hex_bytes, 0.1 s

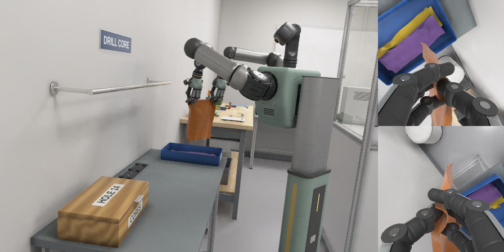R 176 190 2109, -19 96 19, 67 27 -70, 0, tips 0 -6 144, 23 -6 144, 0 10 149, -23 -5 144. L 22 192 1960, -18 97 19, -67 -26 70, 0, tips 0 3 144, 23 7 143, 0 -12 150, -23 2 144. Base. Camera 534, 1 17 98, 100 -7 0

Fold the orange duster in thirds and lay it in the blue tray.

7F48057FA800800800FFF80080080080080080080080080080080080080B7FA7FC800800800FFF8008008008008008008008008008008008007FD803801
